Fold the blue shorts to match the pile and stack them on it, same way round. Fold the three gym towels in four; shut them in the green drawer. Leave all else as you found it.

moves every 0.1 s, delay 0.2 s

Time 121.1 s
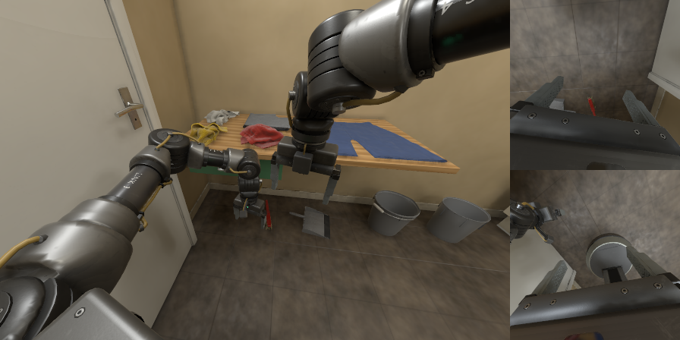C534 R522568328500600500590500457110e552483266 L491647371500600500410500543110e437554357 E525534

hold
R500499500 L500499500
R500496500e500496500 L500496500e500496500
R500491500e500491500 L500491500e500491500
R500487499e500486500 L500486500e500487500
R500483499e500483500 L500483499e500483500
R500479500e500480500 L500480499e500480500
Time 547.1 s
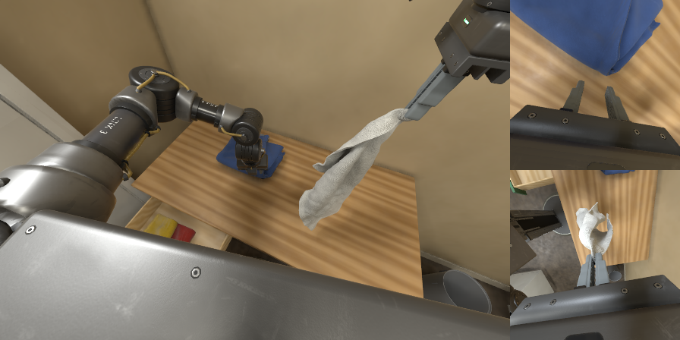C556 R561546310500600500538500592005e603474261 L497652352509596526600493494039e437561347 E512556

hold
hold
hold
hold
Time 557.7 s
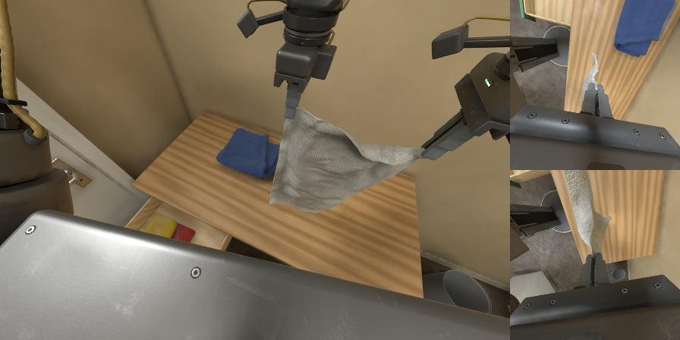C556 R570557298500600500542500591005e618481255 L514557324500600500542500591003e451480315 E512556

hold
hold
hold
hold
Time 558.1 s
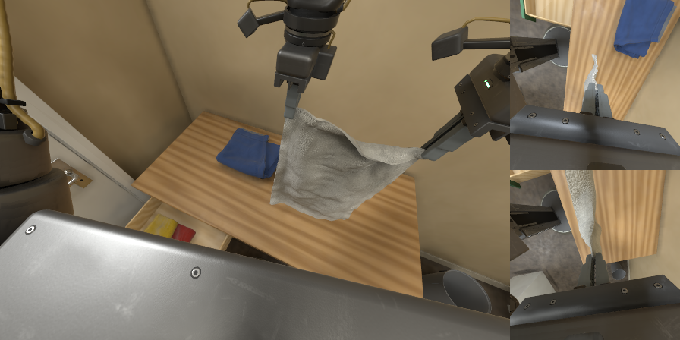C556 R570557298500600500542500591005e618481255 L514558324500600500542500591003e451480315 E512556

hold
hold
hold
hold
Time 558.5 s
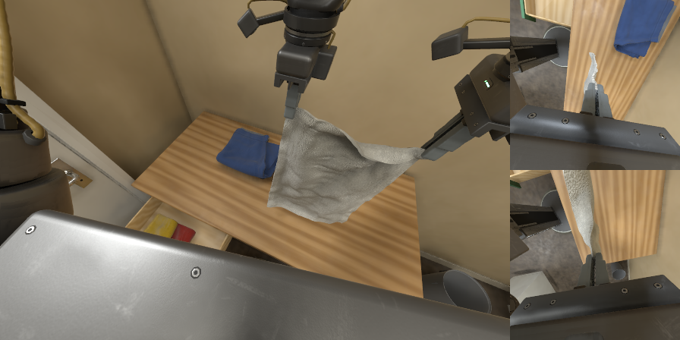C556 R570557298500600500542500591005e618481255 L514557324500600500542500591003e451480315 E512556

hold
hold
hold
hold
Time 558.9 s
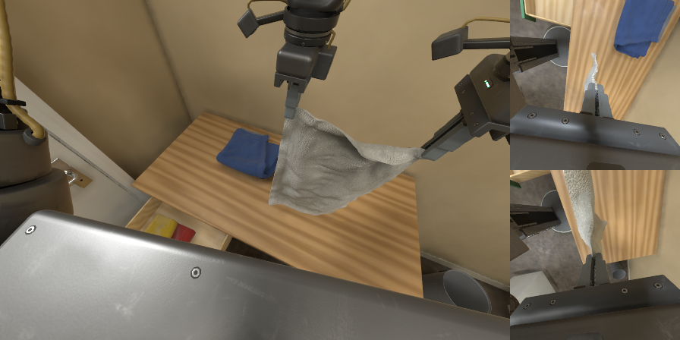C556 R570557298500600500542500591005e618481255 L514558324500600500542500591003e451480315 E512556

hold
hold
hold
hold
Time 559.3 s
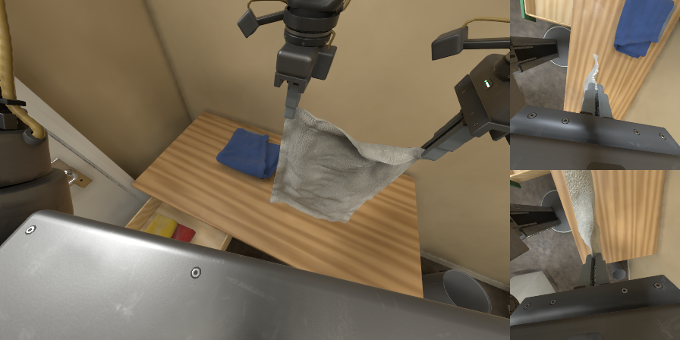C556 R570557298500600500542500591005e618481255 L514558324500600500542500591003e451480315 E512556

hold
hold
hold
hold
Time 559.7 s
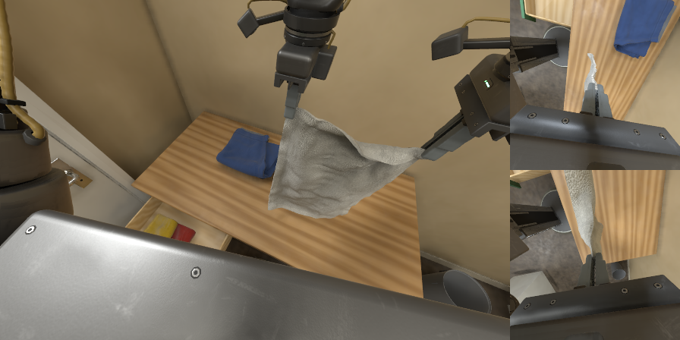C556 R570557298500600500542500591005e618481255 L514558324500600500542500591003e451480315 E512556

hold
hold
hold
hold
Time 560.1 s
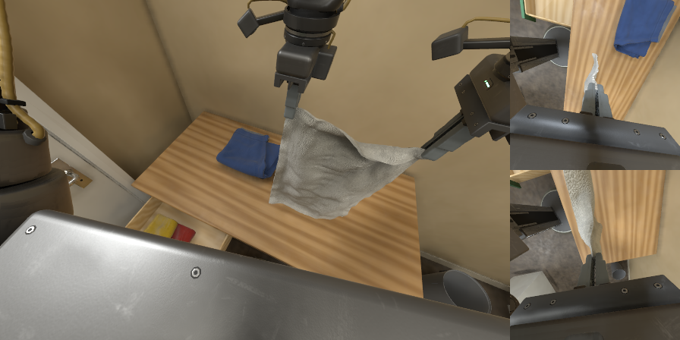C556 R570557298500600500542500591005e618481255 L514558324500600500542500591003e451480315 E512556

hold
hold
hold
hold
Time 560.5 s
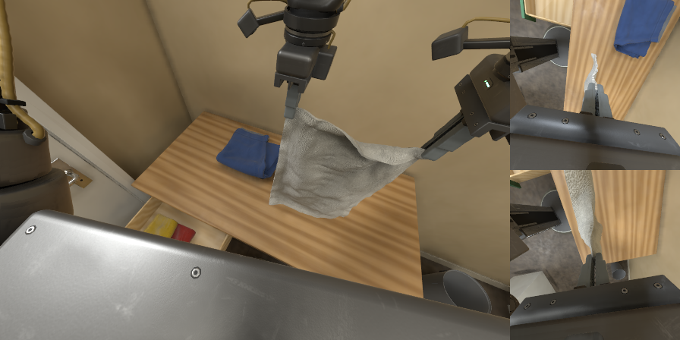C556 R570557298500600500542500591005e618481255 L514558324500600500542500591003e451480315 E512556

hold
hold
hold
hold
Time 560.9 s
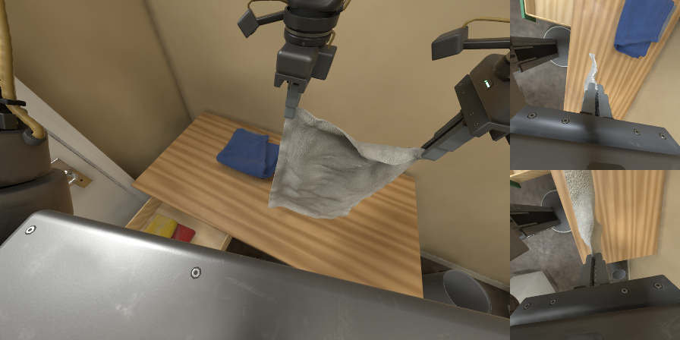C556 R570557298500600500542500591005e618481255 L514558324500600500542500591003e451480315 E512556

hold
hold
hold
hold
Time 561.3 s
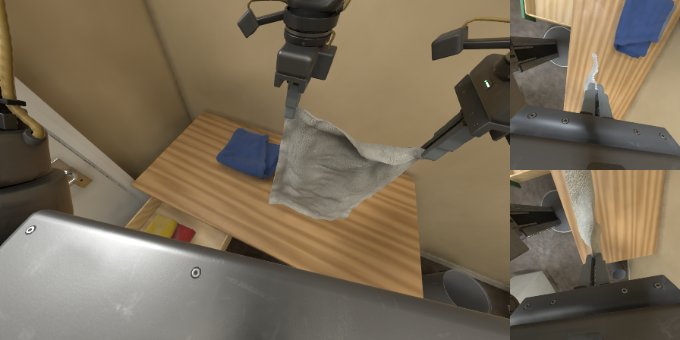C556 R570557298500600500542500591005e618481255 L514558324500600500542500591003e451480315 E512556

hold
R502501498500501500500 L498500500
R504502495 L496501499
R506502494 L495502499
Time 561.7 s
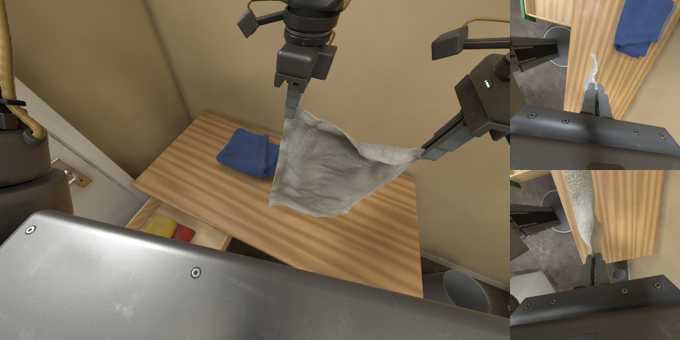C556 R570558298500600500542500591005e618481255 L514558324500600500542500591003e451480315 E512556

R507502493 L495502499499501500500
R506502493 L495502499
R505501494 L495502499
R503500497
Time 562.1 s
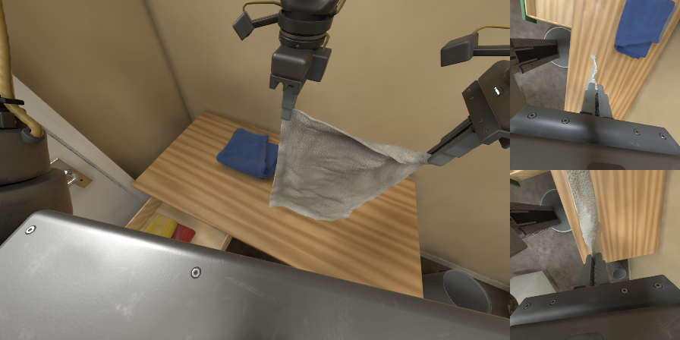C556 R573559295500600500543500590005e621482253 L512558324500600500543500590003e449481316 E512556

hold
hold
hold
hold
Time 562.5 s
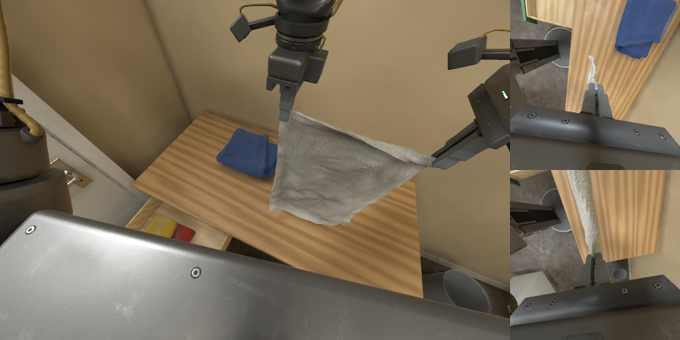C556 R574559295500600500543500590005e622483252 L512559324500600500543500590003e448481317 E512556

hold
hold
hold
hold
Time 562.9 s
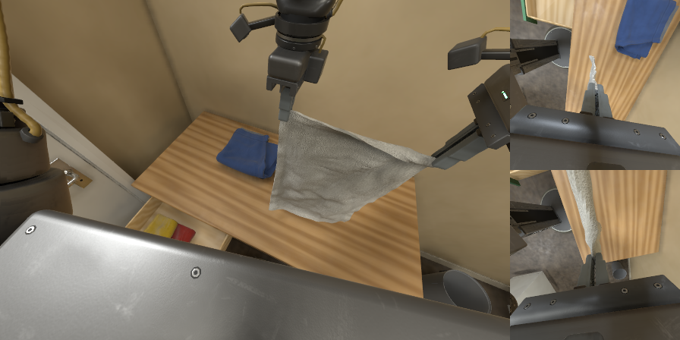C556 R574559295500600500543500590005e622483252 L512559324500600500543500590003e448481317 E512556

hold
hold
hold
hold
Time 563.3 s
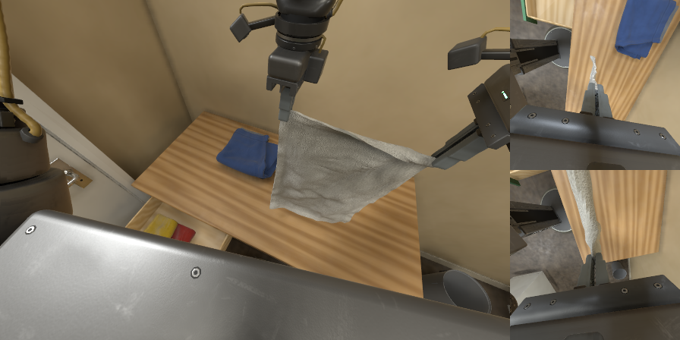C556 R574559295500600500543500590005e622483252 L512559324500600500543500590003e448481317 E512556

hold
hold
hold
hold
